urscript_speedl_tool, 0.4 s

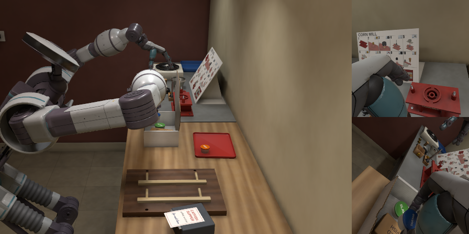R -78 752 1765, 20 98 0, 3 -1 100, 21, tips 22 28 153, 23 84 155, 9 55 83. L -70 620 2139, 21 94 -28, -81 1 -59, 119, tips 22 14 152, 30 -130 154, 6 -130 154. Base. Camera 866, 1 40 92, 100 -3 0

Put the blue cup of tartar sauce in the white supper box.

speedl(in_tool([0.026, 0.000, 0.117, 0.00, 0.00, 0.00]), a=5) # right
rq_move(241) # right
set_thumb([0.000, 0.000, 0.000]) # right
set_index([0.000, 0.000, 0.000]) # right
set_middle([0.000, 0.000, 0.000]) # right
speedl(in_tool([0.000, 0.000, 0.000, 0.00, 0.00, 0.00]), a=5) # left
rq_move(0) # left
set_thumb([0.000, 0.000, 0.000]) # left
set_index([0.000, 0.000, 0.000]) # left
set_middle([0.000, 0.000, 0.000]) # left
set_base([0.000, 0.000, 0.000])
